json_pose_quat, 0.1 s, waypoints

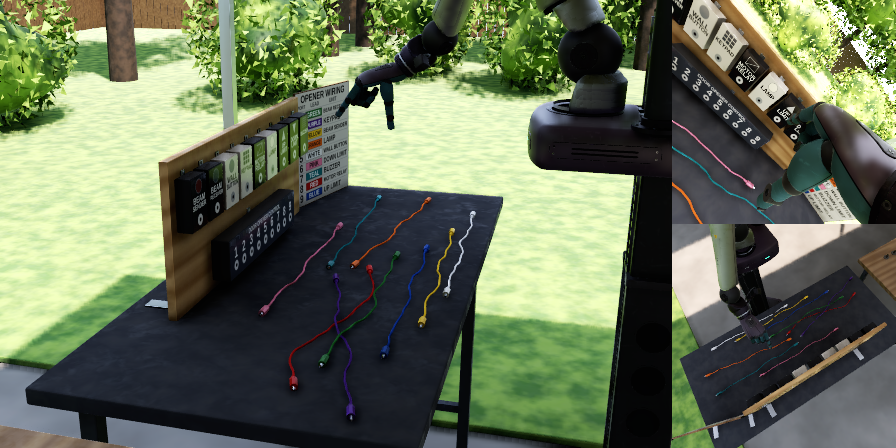R 522 -147 297, 24 -7 -97, 96 19 22, 72, tips 15 -12 123, 15 106 124, 6 44 74, -10 40 66, -21 39 60. Base. Camera 82 1642 645, 26 -92 -31, -96 -27 0
{"arm": {"position": [0.522, -0.147, 0.297], "rotation": [0.114, 0.636, 0.762, 0.051], "gripper": 0.072, "thumb": [0.015, -0.012, 0.123], "index": [0.015, 0.106, 0.124], "middle": [0.006, 0.044, 0.074], "ring": [-0.010, 0.040, 0.066], "little": [-0.021, 0.039, 0.060]}, "base": [0.000, 0.000, 0.000]}

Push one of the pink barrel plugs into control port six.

{"arm": {"position": [0.553, -0.155, 0.276], "rotation": [0.187, 0.625, 0.756, 0.044], "middle": [0.006, 0.044, 0.075], "little": [-0.022, 0.039, 0.060]}, "base": [-0.001, 0.000, 0.000]}
